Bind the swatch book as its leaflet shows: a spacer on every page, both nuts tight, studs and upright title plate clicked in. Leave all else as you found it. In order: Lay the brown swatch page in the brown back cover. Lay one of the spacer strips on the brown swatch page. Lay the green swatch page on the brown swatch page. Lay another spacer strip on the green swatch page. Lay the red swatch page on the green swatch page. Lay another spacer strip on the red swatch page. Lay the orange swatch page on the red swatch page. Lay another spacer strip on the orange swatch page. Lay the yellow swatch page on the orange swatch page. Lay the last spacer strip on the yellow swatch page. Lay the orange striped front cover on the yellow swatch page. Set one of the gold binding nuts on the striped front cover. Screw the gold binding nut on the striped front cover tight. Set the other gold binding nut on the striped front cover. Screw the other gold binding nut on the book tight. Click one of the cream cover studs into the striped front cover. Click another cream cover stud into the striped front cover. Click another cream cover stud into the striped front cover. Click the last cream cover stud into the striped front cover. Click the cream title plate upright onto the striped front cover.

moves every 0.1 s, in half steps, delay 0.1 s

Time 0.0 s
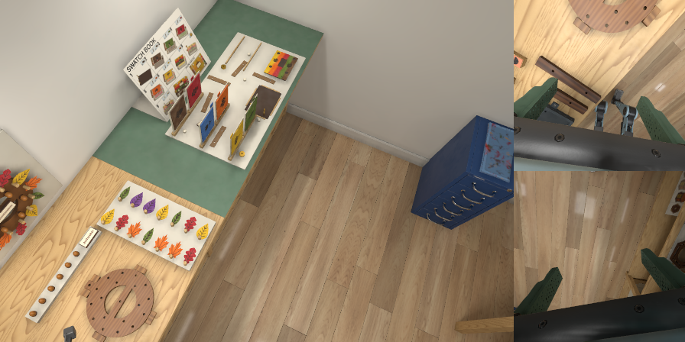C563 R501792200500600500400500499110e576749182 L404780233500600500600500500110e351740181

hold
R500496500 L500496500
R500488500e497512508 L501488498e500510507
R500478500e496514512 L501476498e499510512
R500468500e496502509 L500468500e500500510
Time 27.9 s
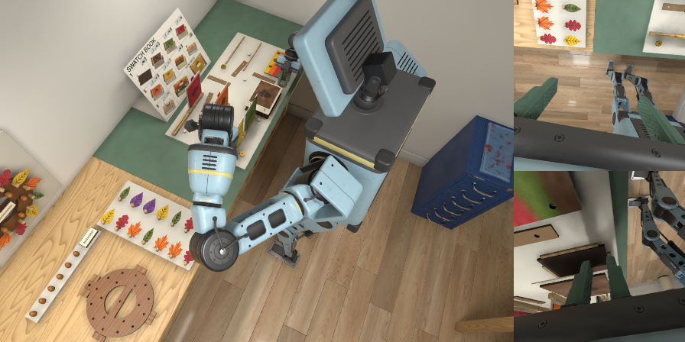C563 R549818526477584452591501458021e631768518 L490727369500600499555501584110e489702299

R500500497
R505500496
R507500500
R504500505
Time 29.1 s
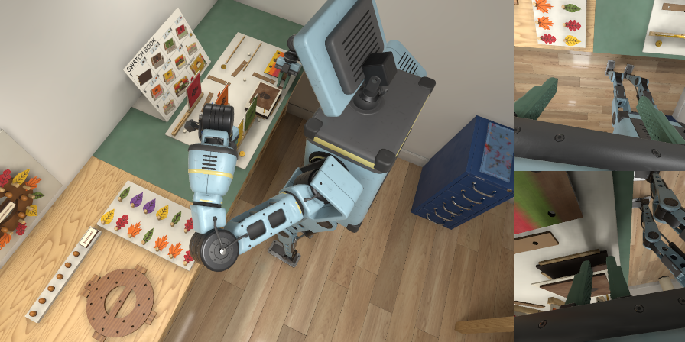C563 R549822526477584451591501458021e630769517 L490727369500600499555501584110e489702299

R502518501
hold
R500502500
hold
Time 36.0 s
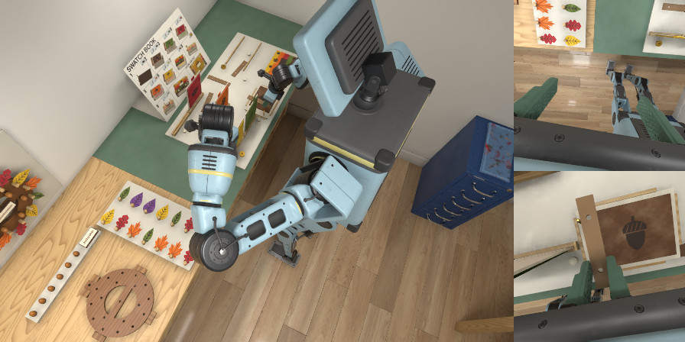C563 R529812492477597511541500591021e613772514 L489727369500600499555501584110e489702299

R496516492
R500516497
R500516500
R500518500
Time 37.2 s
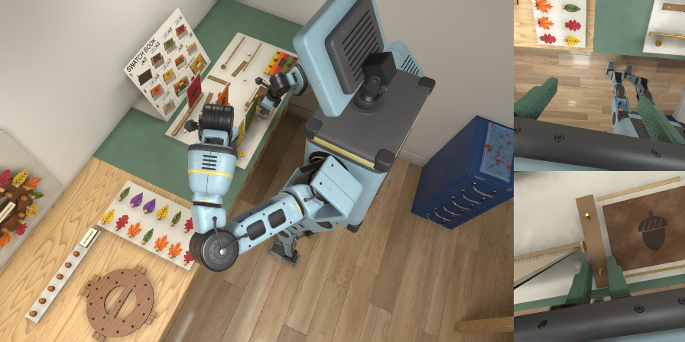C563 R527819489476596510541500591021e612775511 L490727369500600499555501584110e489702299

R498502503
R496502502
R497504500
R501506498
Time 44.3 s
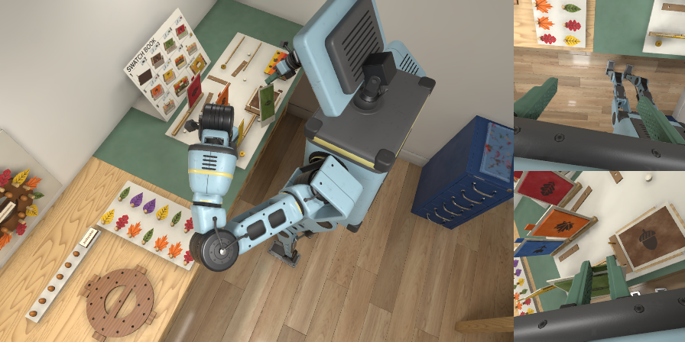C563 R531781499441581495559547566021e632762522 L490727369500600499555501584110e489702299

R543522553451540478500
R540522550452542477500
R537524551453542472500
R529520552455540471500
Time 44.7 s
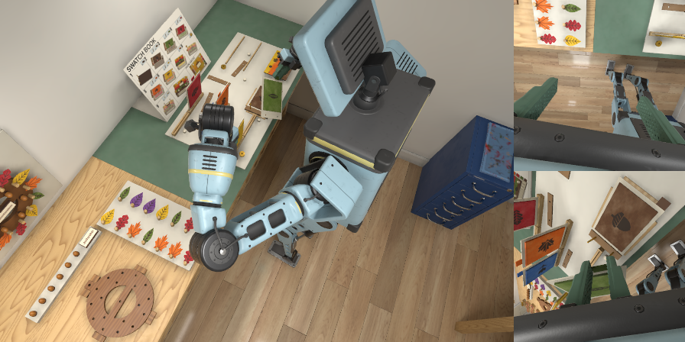C563 R541786512453585478584551520021e643757523 L490727369500600499555501584110e489702299

R522516554456540469500
R516512552457538465500
R510510553459538461500
R504508551460536460500
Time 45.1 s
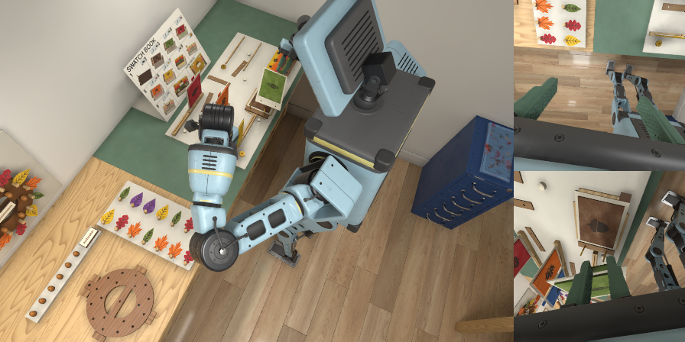C563 R545789522464586463593532484021e640757524 L490727369500600499555501584110e489702299

R502510547463532462500
R501522536472524471500
R499534522483514482500
R498526509493506492500
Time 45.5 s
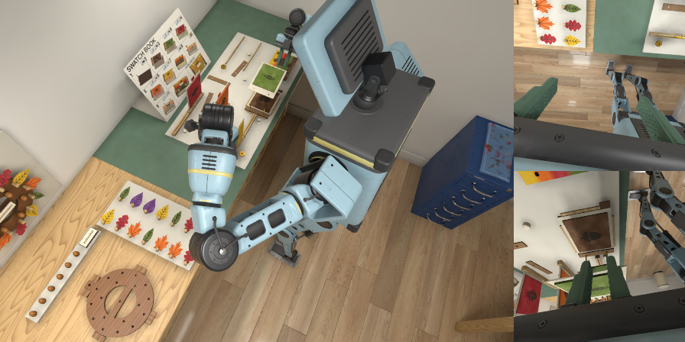C563 R545794531477582448592501460021e627758525 L489727369500600499555501584110e489702299

R500510503
hold
hold
R498528493500502500500
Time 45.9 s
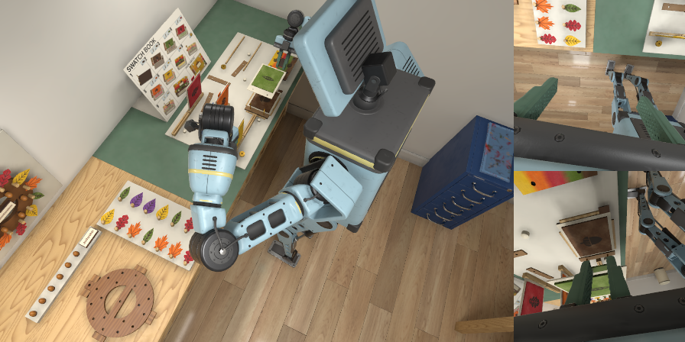C563 R545795531477582448591500460021e626758525 L490727369500600499555501584110e489702299

R496556489
R495570486
R496568489502500501500
R496562492
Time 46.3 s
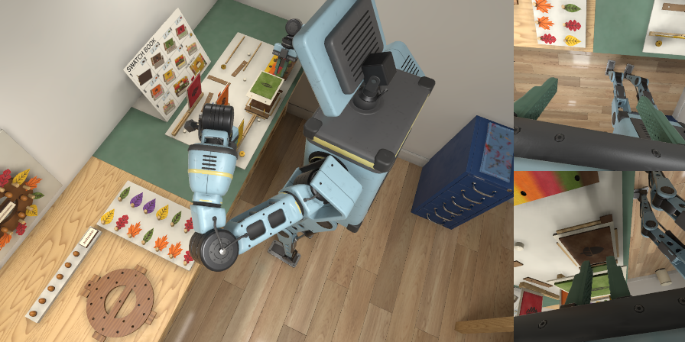C563 R544806529477582448591500459021e626762523 L490727369500600499555501584110e489702299

R500548497
R500524500
R500508500
hold
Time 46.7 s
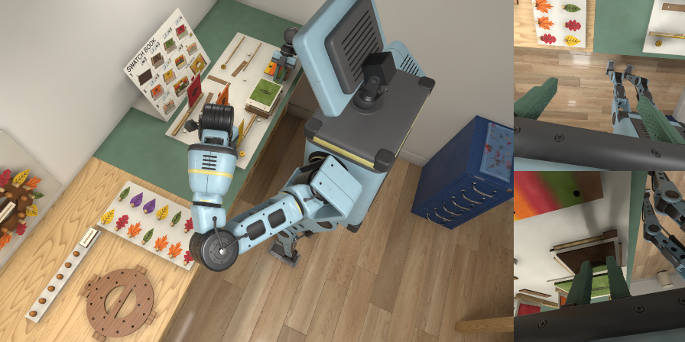C563 R544815528476582448591500459021e625765521 L490727369500600499555501584110e489702299

hold
R500502500499500502500
R500504500
R500508500
R500510500
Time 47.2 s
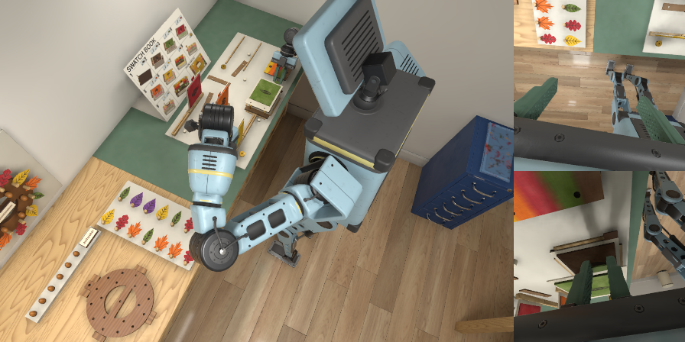C563 R544815529476582448591501459021e625765520 L490727369500600499555501584110e489702299

R500512500503500500500
R500512500
R500512500503500500500
R500512500504500498500
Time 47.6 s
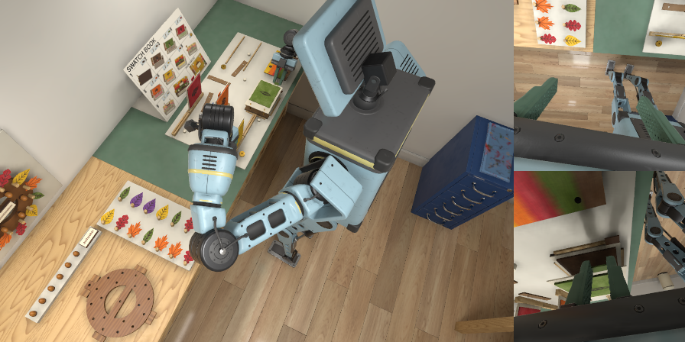C563 R544818529476583449591501459021e625766520 L490727369500600499555501584110e489702299

R497506500
R496502499
R500500497
R504500495
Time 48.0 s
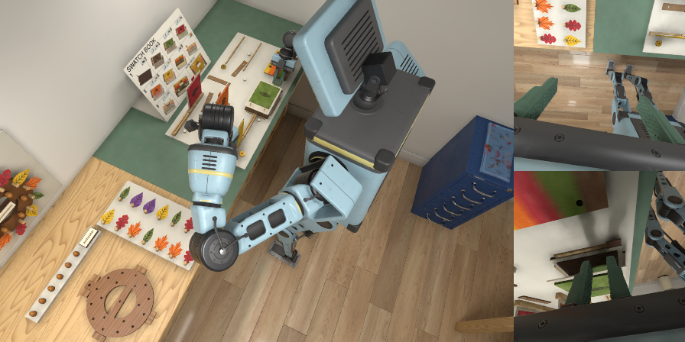C563 R543819529477584451591501459021e625766520 L490727369500600499555501584110e489702299

R506500499
R505502504
R500500507
R494500505
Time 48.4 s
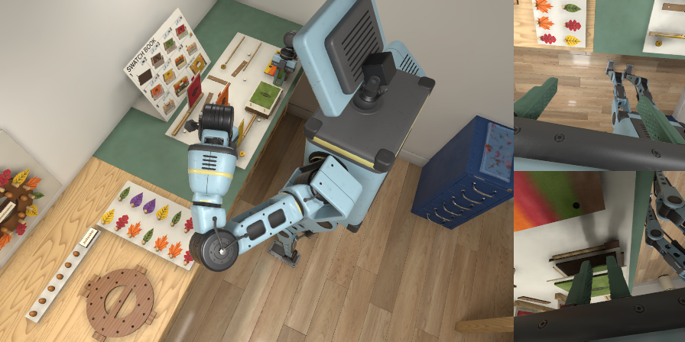C563 R544819529477584450591501459021e625766520 L490727369500600499555501584110e489702299

R493500500
R495502496
R498510496500502500500
R501520498
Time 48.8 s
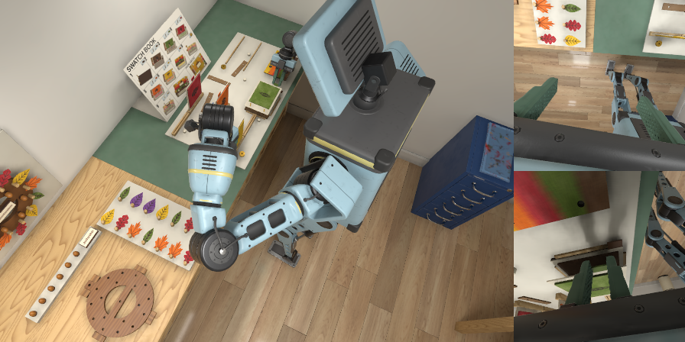C563 R543820529477584451591501459021e624766520 L490727369500600499555501584110e489702299

R503528500
R503526500
hold
R502504501
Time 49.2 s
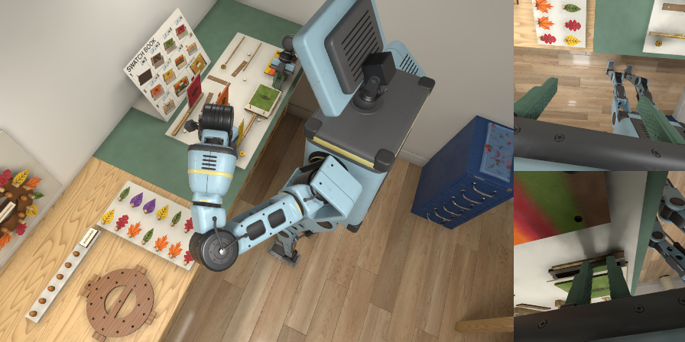C563 R544825528477584451591501458021e624768519 L489727369500600499555501584110e489702299

hold
hold
R500500500500500500513
hold
hold
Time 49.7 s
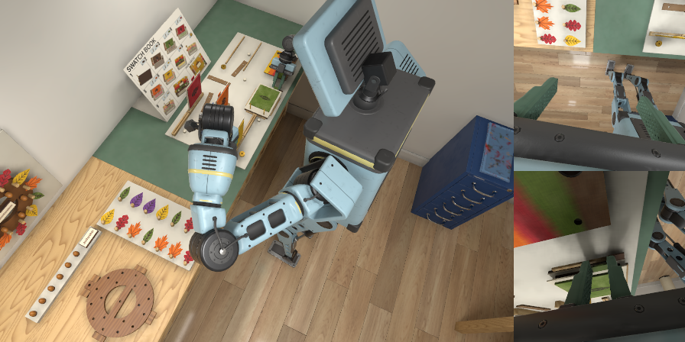C563 R544825529477584451591501458034e624768518 L490727369500600499555501584110e489702299

hold
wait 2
R504478511
R508452519
R507424520
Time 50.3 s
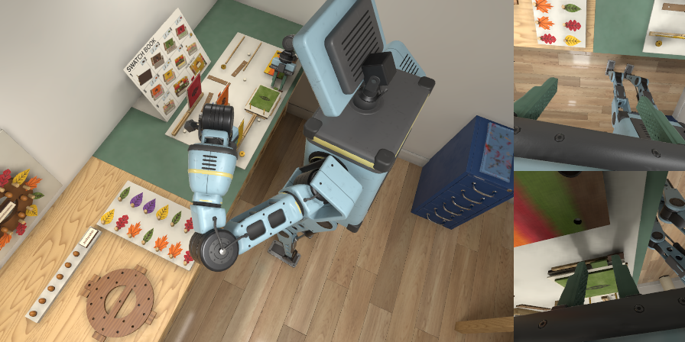C563 R544824529477584451591501458034e624768519 L489727369500600499555501584110e489702299

R506410512
R502394507
R500386500
R498386499
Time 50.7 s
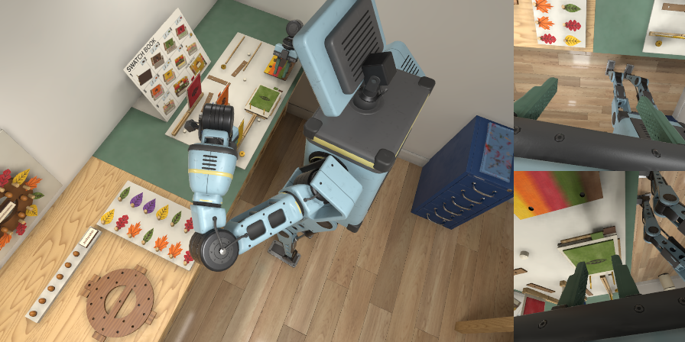C563 R545804532476584451591501458034e627761523 L490727369500600499555501584110e489702299

R500388500
R500392500
R499400502e494454521
R498422499e497452520
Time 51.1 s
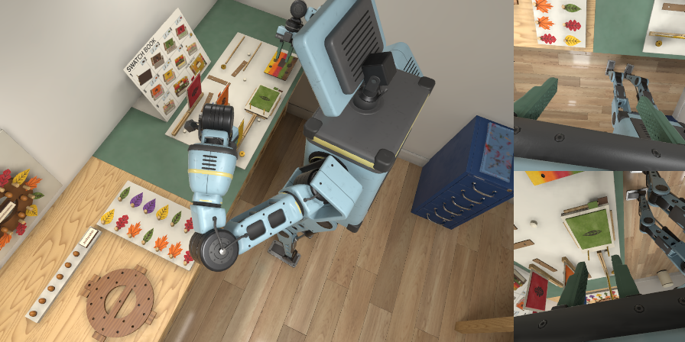C563 R546780532477584451591501458034e626754527 L490727369500600499555501584110e489702299

R500442500e499466514
R500472500e498486506
hold
hold
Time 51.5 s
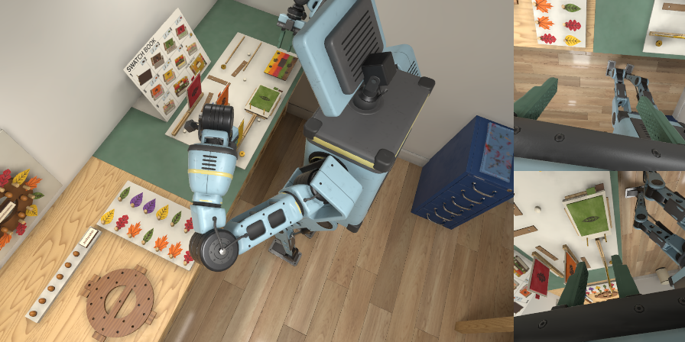C563 R546767532477584451591501459034e626746531 L490727369500600499555501584110e489702299

hold
B500500501
B500500509
B500500523
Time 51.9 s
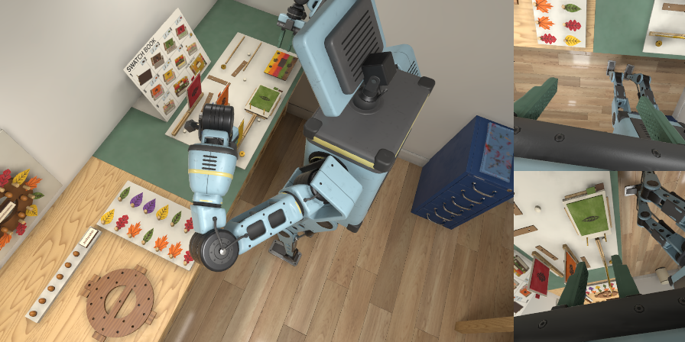C563 R545767532477584451591501459034e626746531 L490727369500600499554501584110e489702299

B500500539
B500500552
B500500563
B499500568
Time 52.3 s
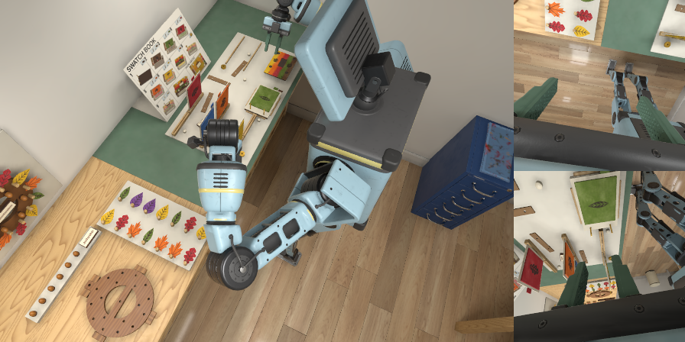C563 R529767525483584448596501471034e612746533 L494727356500600499543501590110e500702289

B499500569
B499500567
B500500561
B500500549
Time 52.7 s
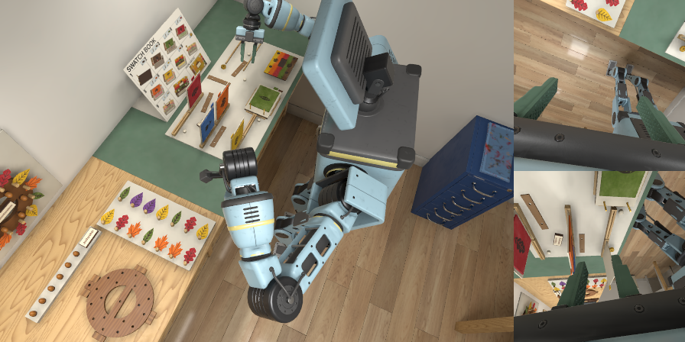C563 R504767509494584446600501491034e584746534 L505727337500600499524501597110e525702272

B500500535
R500500500 B500500518
hold
hold
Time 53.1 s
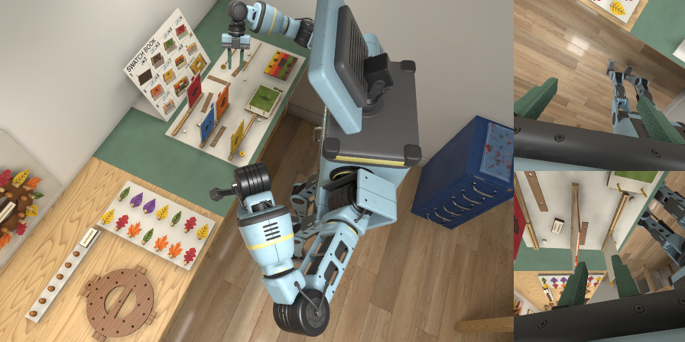C563 R495767501499584446600501500034e569746532 L511727330500600499515501599110e539702265

hold
hold
hold
R494522515508488509503
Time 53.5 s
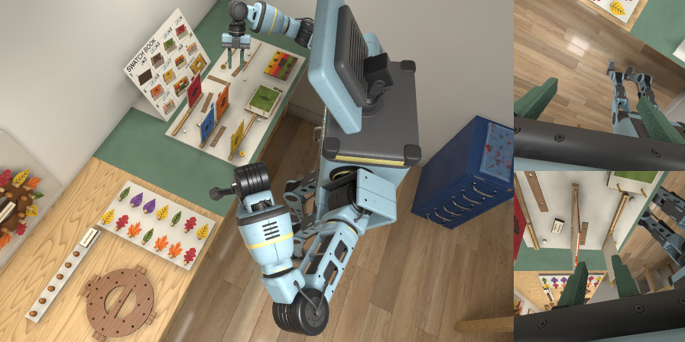C563 R495767501499584446600501499034e569746533 L511727330500600499516501599110e539702266

R485548534520474520500
R477572548528462529500
R470588560535452534500
R468596566540446533500
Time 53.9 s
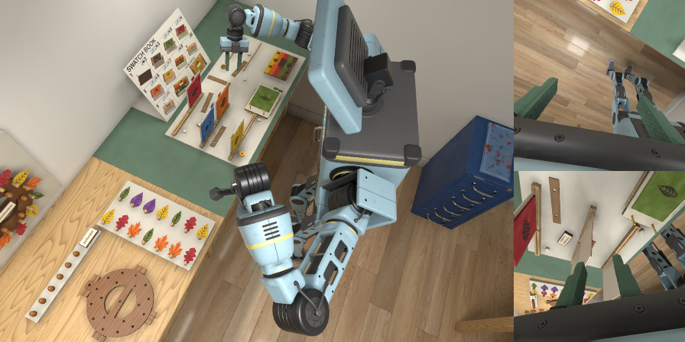C563 R491779509495591459596515522037e569747532 L511727330500600499516501599110e539702265

R467596567544444531500
R467596567547442528500
R467596567548442523500
R468590566546444519500
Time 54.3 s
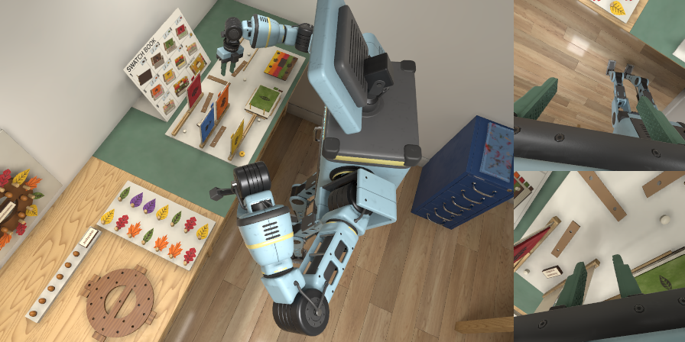C563 R484800524486598486574520565037e569750531 L511727330500600499516501599110e539702265

R470582560544446515500
R475568549537456511500
R482548534526470505500
R490524517515484504500
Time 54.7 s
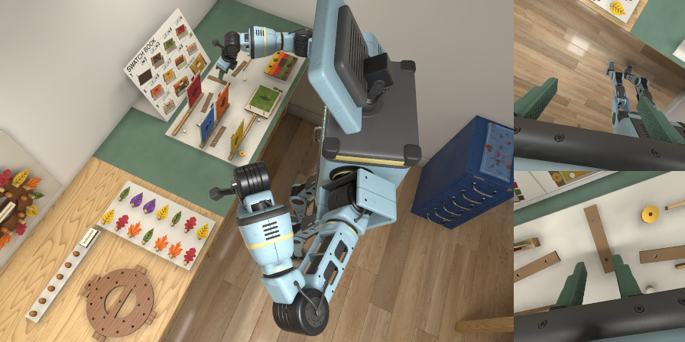C563 R478816535478597508545503589037e568754528 L511727330500600499516501599110e539702265

R496508505
hold
R500500500
R500502500
R505518496
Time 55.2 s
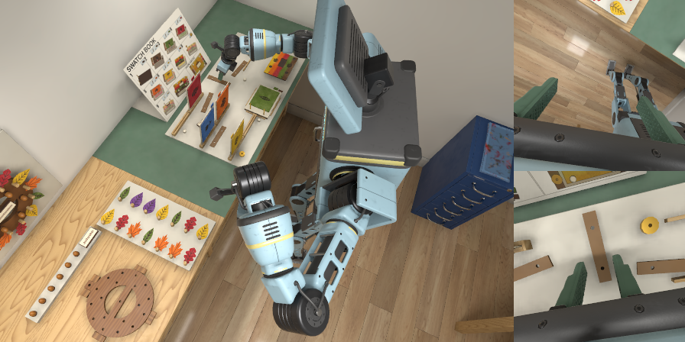C563 R478818537476597511541500591037e567755528 L511727330500600499516501599110e539702265

R509536494500498500500
R509540494
R505534496
R504526498
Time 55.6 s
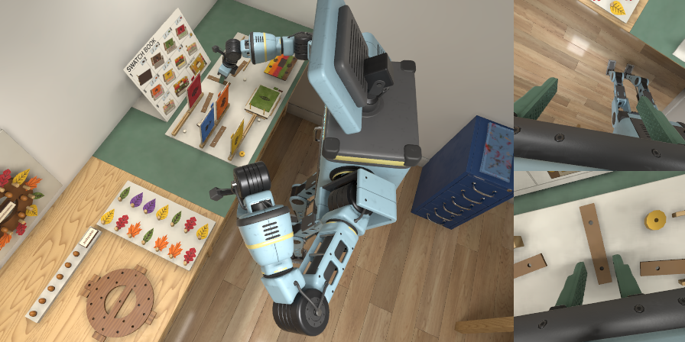C563 R479824536476597511540500592037e568757527 L511727330500600499516501599110e539702265

R503520500
R502510501
R500504500
hold
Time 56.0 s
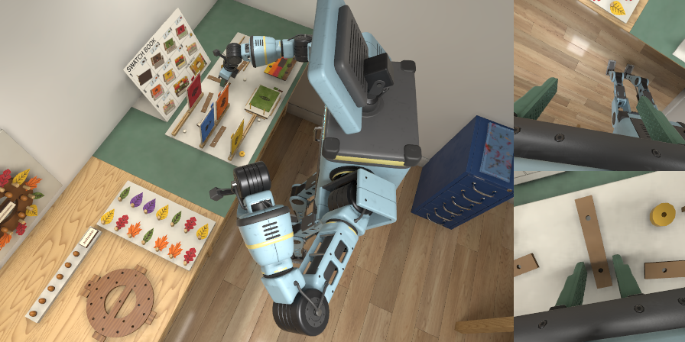C563 R480828536476597511540500592037e568759526 L511727330500600499516501599110e539702265

hold
R500500500499500502463
hold
hold
hold
